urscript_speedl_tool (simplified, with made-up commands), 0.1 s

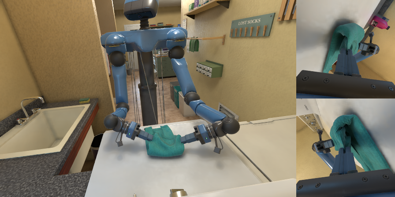R -24 479 572, 89 42 -16, -34 86 38, 3. L 143 482 543, -90 41 12, -43 -87 -26, 3. Base. Camera 1478, -3 40 91, 100 7 0

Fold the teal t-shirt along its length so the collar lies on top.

right: speedl(in_tool([-0.042, 0.039, -0.006, -0.07, -0.05, -0.31]), a=5)
right: rq_move(252)
left: speedl(in_tool([-0.050, -0.026, 0.019, 0.02, 0.13, 0.21]), a=5)
left: rq_move(254)
set_base([0.000, 0.000, 0.00])
